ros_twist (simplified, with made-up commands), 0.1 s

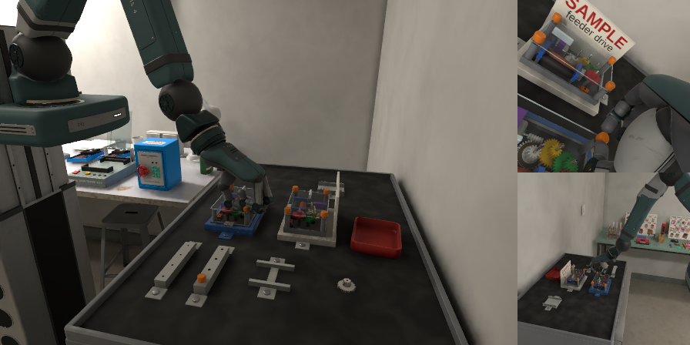R 568 -127 38, 6 -2 -100, 96 -27 6, 5, tips 17 33 106, 18 62 108, 7 44 74. Base. Camera 711 -655 315, -21 92 -33, 97 23 1

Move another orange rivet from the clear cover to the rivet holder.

twist: {linear: {x: 0.000, y: 0.002, z: -0.003}, angular: {x: 0.03, y: -0.01, z: 0.03}}
gripper: {position: 0.000}
thumb: {thumb_x: 0.000, thumb_y: 0.000, thumb_z: 0.000}
index: {index_x: 0.000, index_y: 0.000, index_z: 0.000}
middle: {middle_x: 0.000, middle_y: 0.000, middle_z: 0.000}
cmd_vel: {linear: {x: 0.000, y: 0.000}, angular: {z: 0.00}}
